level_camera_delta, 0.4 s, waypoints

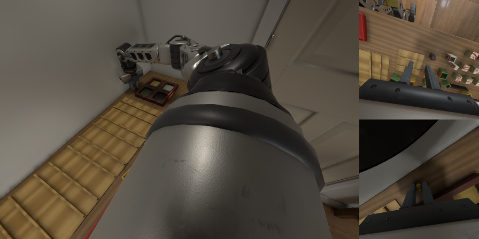R -256 460 590, -13 98 13, 73 0 69, 17. L -351 321 -279, 0 100 0, -41 0 -91, 30. Base. Head -70 52. Camera 477, 0 79 62, 100 0 0

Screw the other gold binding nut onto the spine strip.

R510427491500499500494 L500500500 B500500500
